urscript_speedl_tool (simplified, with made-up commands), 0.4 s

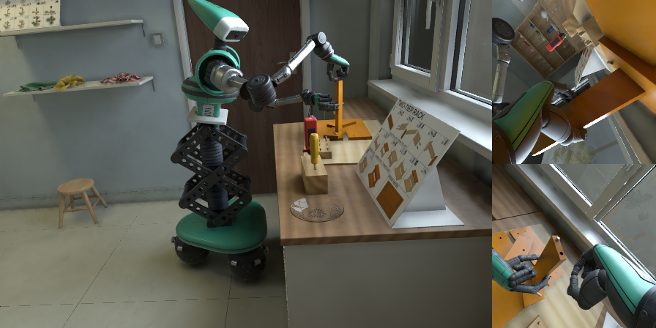R 377 274 1611, 3 100 8, 96 -5 27, 0, tips 17 39 106, 19 51 108, 7 43 68, -10 41 61, -21 40 55. L 395 391 1675, 86 -1 -50, 50 1 86, 54, tips 15 -11 124, 23 -80 125, 6 -80 125, -10 -43 56, -22 -42 51. Base. Camera 1291, -3 36 93, 100 9 0

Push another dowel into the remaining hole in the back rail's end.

right: speedl(in_tool([-0.118, -0.094, 0.202, -0.03, 0.25, 0.12]), a=5)
right: rq_move(230)
right: set_thumb([-0.001, -0.028, 0.004])
right: set_index([-0.005, 0.034, 0.004])
right: set_middle([-0.002, 0.002, 0.011])
right: set_ring([0.001, -0.001, 0.009])
right: set_little([0.002, -0.003, 0.010])
left: speedl(in_tool([0.000, 0.000, 0.000, 0.00, 0.00, 0.00]), a=5)
left: rq_move(151)
left: set_thumb([-0.004, 0.000, 0.000])
left: set_index([0.000, 0.000, 0.000])
left: set_middle([0.000, 0.000, 0.000])
left: set_ring([0.000, 0.000, 0.000])
left: set_little([0.000, 0.000, 0.000])
set_base([0.000, 0.000, 0.000])
